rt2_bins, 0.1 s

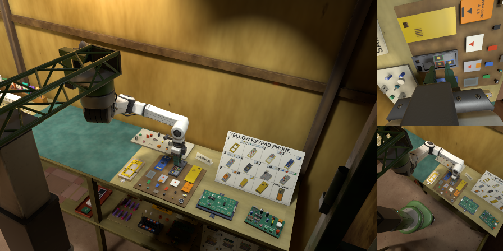R 672 -220 932, 0 0 -100, -100 -4 0, 24. Base. Camera -507 -770 2084, 76 32 -57, 43 -90 7

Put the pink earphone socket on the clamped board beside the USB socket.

0 136 146 128 128 128 128 189 128 128 128
